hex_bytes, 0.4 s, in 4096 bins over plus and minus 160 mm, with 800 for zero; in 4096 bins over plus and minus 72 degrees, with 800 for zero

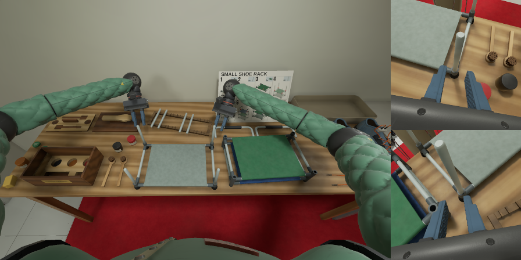R 120 660 551, -30 71 -63, -88 6 48, 26. L -278 632 554, 15 70 -70, -99 10 -11, 30. Base. Head 0 50. Camera 1559, 0 78 63, 100 0 0

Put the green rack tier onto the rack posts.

77D4517556C97B1AEEB90A934E673568A83DB92B90800800800800800
